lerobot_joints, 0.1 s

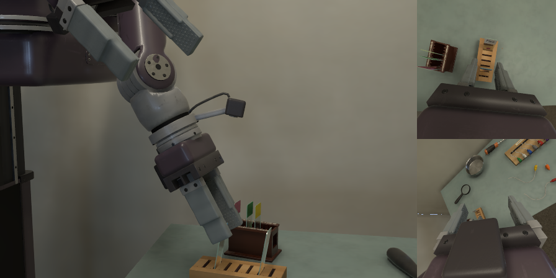R joints 54 -3 35 140 -50 -41 28, 324 -364 307, 72 -13 -69, -39 -89 -24, 94. L joints -63 55 34 64 108 -25 121, 369 -218 80, 49 -6 -87, -16 -99 -1, 40. Torso joints 864. Camera 470 -860 292, -19 97 -15, 98 19 0
{"right_j1.pos": 54.2, "right_j2.pos": -3.4, "right_j3.pos": 34.7, "right_j4.pos": 140.2, "right_j5.pos": -50.2, "right_j6.pos": -41.0, "right_j7.pos": 28.2, "right_grip.pos": 100, "left_j1.pos": -62.9, "left_j2.pos": 55.3, "left_j3.pos": 34.4, "left_j4.pos": 64.4, "left_j5.pos": 107.5, "left_j6.pos": -25.1, "left_j7.pos": 120.7, "left_grip.pos": 43, "t1.pos": 863.8}

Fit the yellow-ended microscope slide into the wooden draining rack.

{"right_j1.pos": 54.2, "right_j2.pos": -3.4, "right_j3.pos": 34.7, "right_j4.pos": 140.2, "right_j5.pos": -50.2, "right_j6.pos": -41.0, "right_j7.pos": 28.2, "right_grip.pos": 100, "left_j1.pos": -62.7, "left_j2.pos": 52.5, "left_j3.pos": 34.4, "left_j4.pos": 66.4, "left_j5.pos": 107.6, "left_j6.pos": -25.4, "left_j7.pos": 120.0, "left_grip.pos": 43, "t1.pos": 863.8}
